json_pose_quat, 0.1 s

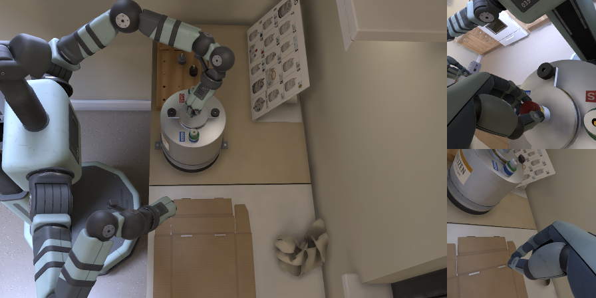R 361 -265 1047, 0 0 -100, 83 56 0, 0, tips 13 37 104, 14 46 105, 5 37 57, -8 35 50. L 489 55 1040, 0 0 -100, 73 68 0, 15, tips 22 -26 104, 19 -55 105, 4 -51 105, -8 -36 47. Base. Camera 372 -599 2264, 14 38 -91, 99 -14 9
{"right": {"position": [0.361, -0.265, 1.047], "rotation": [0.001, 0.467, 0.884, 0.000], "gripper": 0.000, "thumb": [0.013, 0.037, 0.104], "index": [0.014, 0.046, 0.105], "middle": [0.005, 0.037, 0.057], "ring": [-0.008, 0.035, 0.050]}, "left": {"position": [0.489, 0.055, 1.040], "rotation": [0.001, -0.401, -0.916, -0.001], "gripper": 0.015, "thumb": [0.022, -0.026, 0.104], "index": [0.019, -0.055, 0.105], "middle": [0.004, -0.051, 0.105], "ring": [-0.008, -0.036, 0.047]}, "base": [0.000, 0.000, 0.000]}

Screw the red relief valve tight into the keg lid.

{"right": {"position": [0.360, -0.264, 1.048], "thumb": [0.013, 0.039, 0.103], "index": [0.014, 0.044, 0.104]}, "left": {"position": [0.488, 0.054, 1.040], "rotation": [0.002, -0.405, -0.914, -0.004], "gripper": 0.000, "thumb": [0.018, -0.036, 0.100], "index": [0.019, -0.049, 0.104], "middle": [0.004, -0.047, 0.103], "ring": [-0.008, -0.035, 0.047]}}
